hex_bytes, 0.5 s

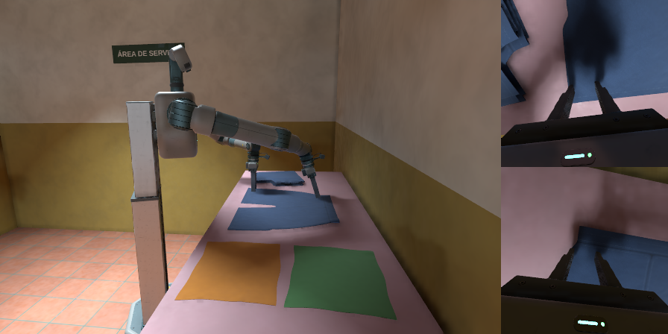R 364 531 1667, 29 95 -4, -11 0 -99, 51. L 12 535 1812, 0 100 0, -11 0 -99, 51. Base. Camera 1371, 0 22 98, 100 2 0

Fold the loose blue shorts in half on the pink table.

7F980182D80080080099F7FF80383680080080099F800800800
